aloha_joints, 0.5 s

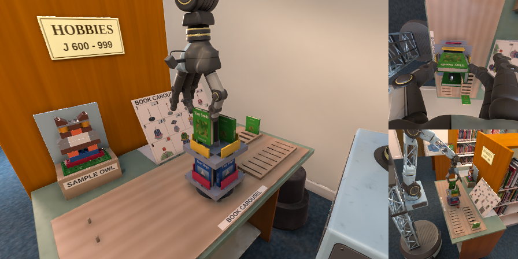R joints -19 7 -14 127 3 47 12, 517 58 313, -2 1 -100, 99 -14 -2, 70, tips 0 -48 176, 30 98 176, 0 45 178, -30 98 176. Torso joints 550. Camera 183 450 499, 62 -66 -43, -74 -67 -5
[-0.340, 0.129, -0.237, 2.215, 0.060, 0.823, 0.204, 0.46, 0.000, -0.048, 0.176, 0.030, 0.098, 0.176, 0.000, 0.045, 0.178, -0.030, 0.098, 0.176, 0.550]

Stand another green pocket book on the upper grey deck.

[-0.363, 0.126, -0.234, 2.240, 0.016, 0.776, 0.260, 0.36, 0.000, -0.027, 0.172, 0.030, 0.098, 0.176, 0.000, 0.014, 0.171, -0.030, 0.098, 0.176, 0.550]
